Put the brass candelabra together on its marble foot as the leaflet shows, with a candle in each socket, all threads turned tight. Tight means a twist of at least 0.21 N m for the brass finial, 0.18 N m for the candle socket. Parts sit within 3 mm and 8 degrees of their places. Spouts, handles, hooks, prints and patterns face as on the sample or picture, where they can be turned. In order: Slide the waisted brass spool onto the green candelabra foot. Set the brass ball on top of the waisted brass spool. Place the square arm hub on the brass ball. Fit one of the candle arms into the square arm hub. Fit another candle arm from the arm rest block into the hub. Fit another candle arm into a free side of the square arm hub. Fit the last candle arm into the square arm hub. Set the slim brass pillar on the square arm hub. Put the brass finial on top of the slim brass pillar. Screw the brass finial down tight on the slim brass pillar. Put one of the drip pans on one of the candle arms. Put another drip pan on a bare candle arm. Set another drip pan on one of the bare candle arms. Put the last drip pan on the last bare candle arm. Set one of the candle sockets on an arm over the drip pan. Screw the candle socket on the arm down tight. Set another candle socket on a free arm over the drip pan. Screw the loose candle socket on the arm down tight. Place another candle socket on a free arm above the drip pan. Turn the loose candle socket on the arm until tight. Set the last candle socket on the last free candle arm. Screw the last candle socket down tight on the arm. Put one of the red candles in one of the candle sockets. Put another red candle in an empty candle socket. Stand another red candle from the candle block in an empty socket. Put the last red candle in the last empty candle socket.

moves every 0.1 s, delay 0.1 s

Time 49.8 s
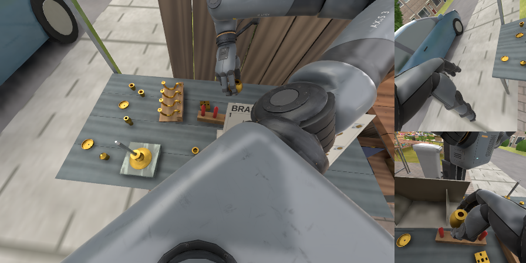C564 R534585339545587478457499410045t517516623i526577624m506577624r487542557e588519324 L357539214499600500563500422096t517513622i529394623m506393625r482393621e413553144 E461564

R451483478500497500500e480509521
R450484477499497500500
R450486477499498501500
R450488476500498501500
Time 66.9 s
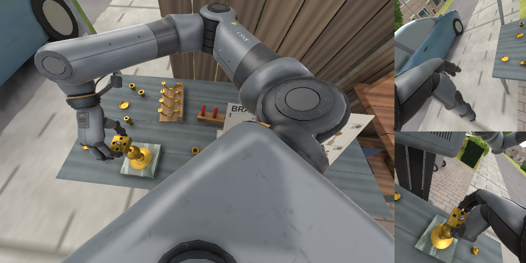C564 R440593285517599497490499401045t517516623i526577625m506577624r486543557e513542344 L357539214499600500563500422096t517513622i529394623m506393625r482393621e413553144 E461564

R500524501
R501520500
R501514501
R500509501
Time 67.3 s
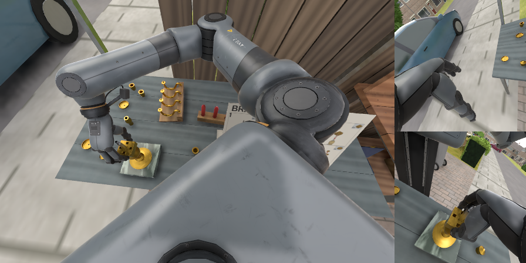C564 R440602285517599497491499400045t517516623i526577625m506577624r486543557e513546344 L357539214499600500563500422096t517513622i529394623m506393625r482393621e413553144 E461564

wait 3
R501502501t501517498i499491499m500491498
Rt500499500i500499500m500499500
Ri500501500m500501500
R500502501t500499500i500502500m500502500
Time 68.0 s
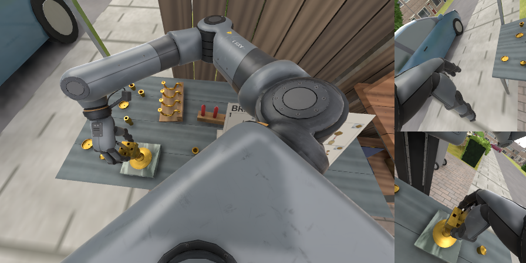C564 R440604285517599497491499400047t517515624i526578625m506578625r486543557e513548344 L357539214499600500563500422096t517513622i529394623m506393625r482393621e413553144 E461564

Rt500499500i500502500m500502500
Rt500498500i500502500m500502500
Rt500492500i501508500m500508500r500499504
Rt500491500i501511500m500510500r500499505
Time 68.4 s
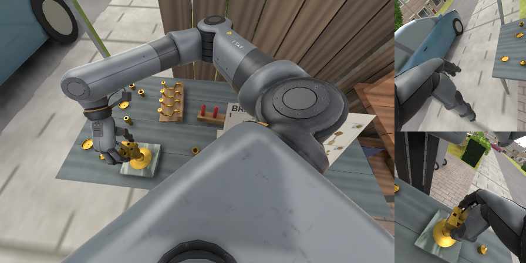C564 R440604285517599497491499400052t517513623i527581625m506581625r486543557e513548343 L357539214499600500563500422096t517513622i529394623m506393625r482393621e413553144 E461564

Ri501507500m500507500r500499505
Rt500497500i500501500m500502500r500499505
Rm500499500r500499504
Rr500499504
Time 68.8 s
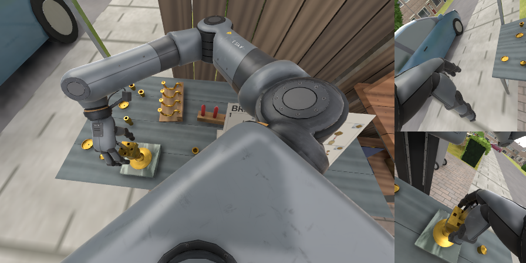C564 R440604285517599497491499400069t517505624i528590625m506590625r487541563e513548343 L357539214499600500563500422096t517513622i529394623m506393625r482393621e413553144 E461564

hold
hold
R499492500
R497484500t500501500
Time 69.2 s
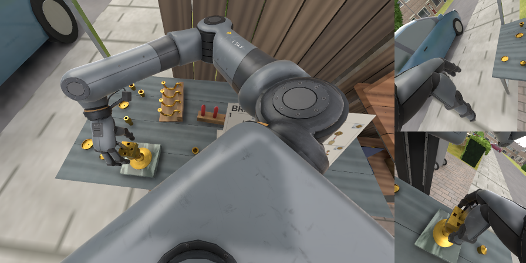C564 R440604285517599497491499400068t517504624i527589625m506589625r487540566e513548343 L357539214499600500563500422096t517513622i529394623m506393625r482393621e413553144 E461564

R496479500
R497477500
R497479501
R497484501e498491500
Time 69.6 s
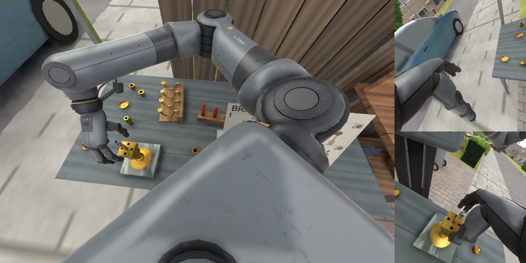C564 R439595286517599498491499400067t517505624i527589625m506589625r487540567e512545343 L357539214499600500563500422096t517513622i529394623m506393625r482393621e413553144 E461564

R499491500e500492501
hold
hold
hold
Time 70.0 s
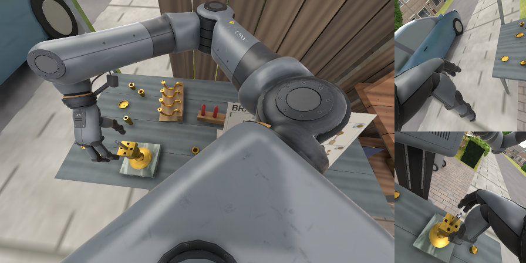C564 R438591286517599497491499400067t517505624i527589625m506589625r487540567e511541344 L357538214499600500563500422096t517513622i529394623m506393625r482393621e412552144 E461564

R490498504t500503500i500498500m500497500
R480495510500499499500t500509500i499492500m500492500
R473492522499497498500t500512500i499489500m500488500
R474491536498495497500t500512500i499489500m500488500
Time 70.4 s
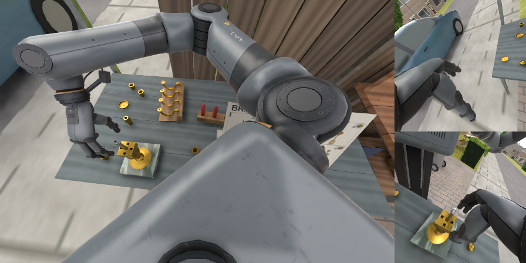C564 R433590289518598497492499400057t517510624i527584625m506584625r487540567e508541342 L357538214499600500563500422096t517513622i529394623m506393625r482393621e412552144 E461564

R487493547497493496500t500510500i499488500m500488500e485497492
R502496553498493496500t500509500i499488500m500488500e494495497
R515499554498493496500t500509500i499489500m500493500e504499502
R523502552498493496500t500508500i499494500m500494500e510501505
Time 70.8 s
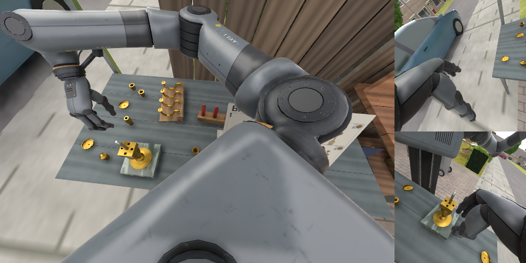C564 R429588309523597495501495400029t517523624i526569625m506568625r487540567e501541339 L357539214499600500563500422096t517513622i529394623m506393625r482393621e413553144 E461564

R528505549499493496500t500502499i500497499m500497499e514500507
R530507547499494496500t501511497i499492498m500491498r500500498
R533510545499494496500t500502500i500499500m500499500r500499500e515497507
R535513544499494496500t500506499i500497499m500498499r500500499e515493507
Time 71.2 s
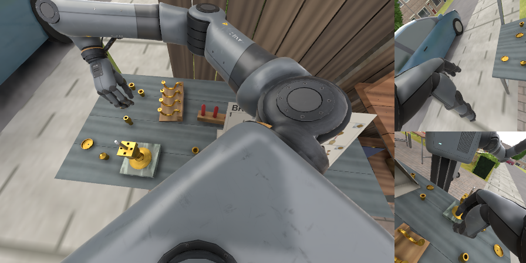C564 R441589330529596495510491401013t517532622i525561624m506561624r487540566e506541341 L357538214499600500563500422096t517513622i529394623m506393625r482393621e412552144 E461564

R536515541499494496500t499496502i500503501m500503501r500500501e513490506
R536518538499494496500t500498501e512494505
R536522536500494496500e510495504
R537528532499494496500e508499503
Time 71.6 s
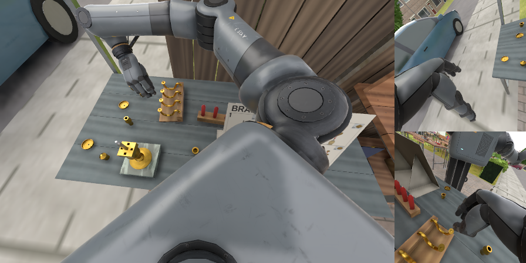C564 R457597347534594496519489402017t517530624i525563625m506563624r487540566e512539344 L357539214499600500563500422096t517513622i529394623m506393625r482393621e413553144 E461564

R534532526499495497500e508503503
R529535519500496497500e507511502
R521531510500497497500e504511500
R512523504e501510500
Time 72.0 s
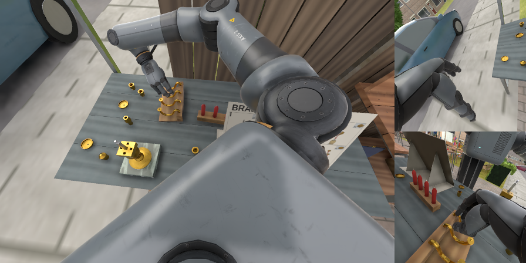C564 R471610357539592497524486404017t517530624i525563625m506563625r487540566e516540345 L357538214499600500563500422096t517513622i529394623m506393625r482393621e412552144 E461564

R505512500
hold
R500498500
R501500500500499500500
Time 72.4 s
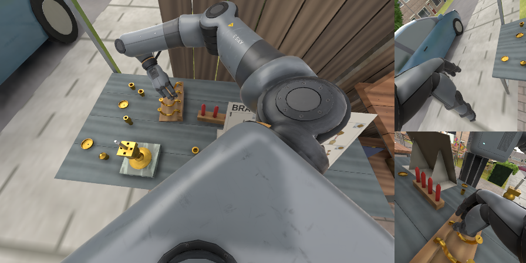C564 R473615357539592497525486404017t517530624i525563625m506563625r487540566e516542345 L357538214499600500563500422096t517513622i529394623m506393625r482393621e412552144 E461564

hold
hold
R503510497500499500500
R506520495499498500500
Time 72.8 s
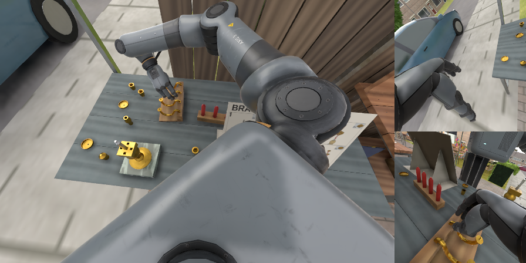C564 R473615357539592498526486404017t517530624i525563625m506563625r487540566e516542345 L357538214499600500563500422096t517513622i529394623m506393625r482393621e412552144 E461564

R509524496
R509521498
R506512499
R502504500
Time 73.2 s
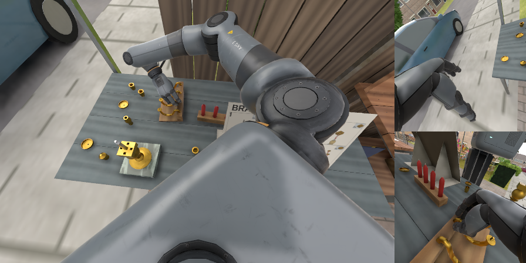C564 R477624356540592497527485405017t517530624i525563625m506563625r487540566e518547345 L357538214499600500563500422096t517513622i529394623m506393625r482393621e412552144 E461564

hold
hold
Rt499503500i500497500m500497500
Rt499505500i499495500m500495500
Ri499494500m500495500
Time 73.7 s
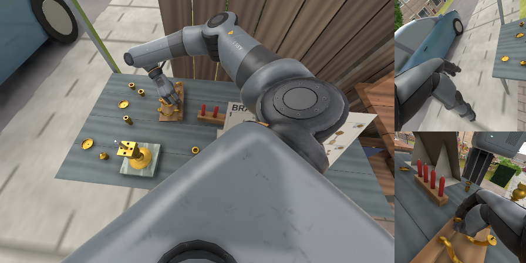C564 R477624356539592498528486405016t517531624i525563625m506563625r487540566e518547345 L357538214499600500563500422096t517513622i529394623m506393625r482393621e412552144 E461564

Rt500505500i499494500m500495500
Rt500505500i500499500m500495500
Rt500505500m500495500
Rt500502499i500496499m500499499
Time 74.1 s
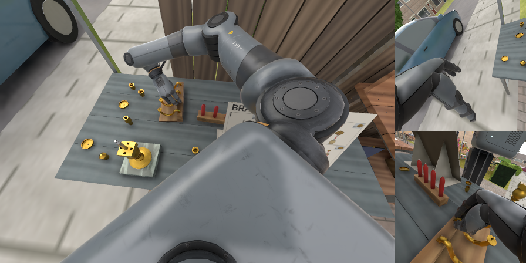C564 R477624356539592498528486405006t517535624i524558625m506557625r487540566e518547345 L357538214499600500563500422096t517513622i529394623m506393625r482393621e412552144 E461564

Rt501509497i499492498m500497498r500500499
Rt502516494i499489496m500493496r500500497
Rt502520492i499488495m500491495
Rr500500497
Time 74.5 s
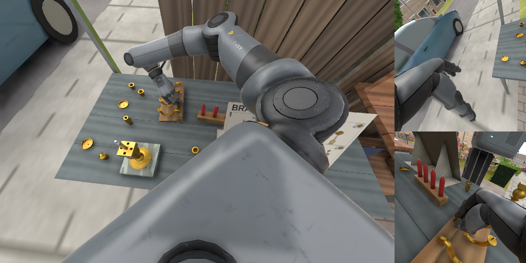C564 R477625356539592497527485405004t517537624i524557625m506556624r487540565e518547345 L357538214499600500563500422096t517513622i529394623m506393625r482393621e412552144 E461564

Rm500492496r500500497
hold
Rr500500497
hold
R500499500r500501497
R500493500
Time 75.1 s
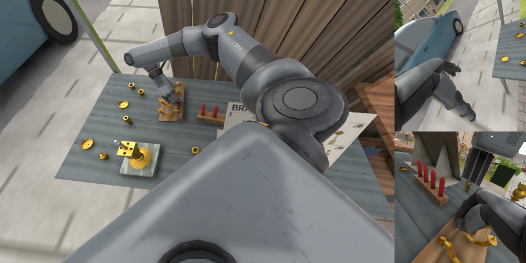C564 R477625356540592497527485405002t516537623i524556625m506555624r487540560e518547345 L357538214499600500563500422096t517513622i529394623m506393625r482393621e412552144 E461564

R499486500
R499482500r500501498e504487501
R500482500e502488502
R500488500
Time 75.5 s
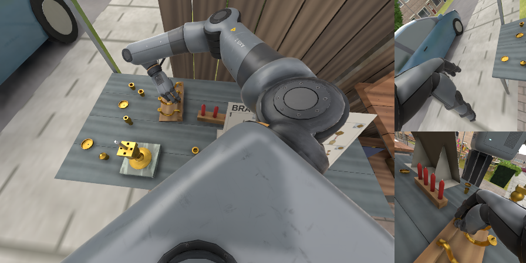C564 R477621356540592497527485405002t516537623i524556625m506556624r487542558e519545346 L357539214499600500563500422096t517513622i529394623m506393625r482393621e413553144 E461564

hold
hold
hold
R504489494500501500500
